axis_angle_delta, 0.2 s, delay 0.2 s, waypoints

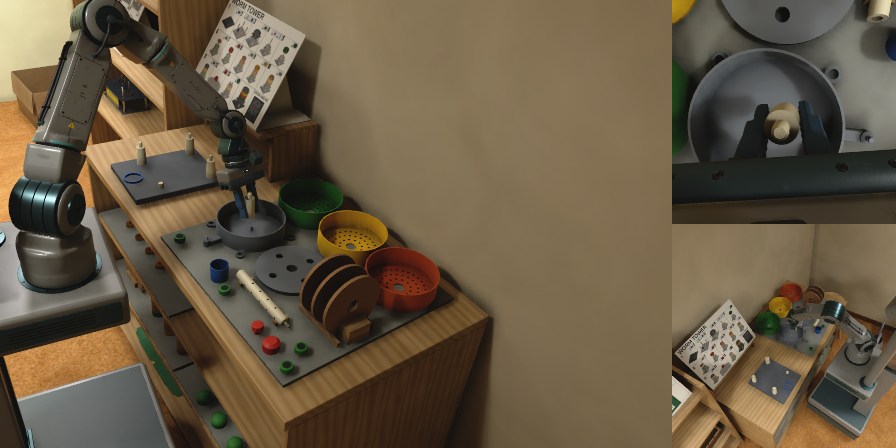R 512 57 96, 13 -35 -93, -94 -35 0, 27. Camera 21 -1099 942, 45 69 -57, 87 -48 11

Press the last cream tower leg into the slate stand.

position: -4.5 9.0 0.0; rotation: 0.02 0.00 1.00 17.9; gripper: 1.5
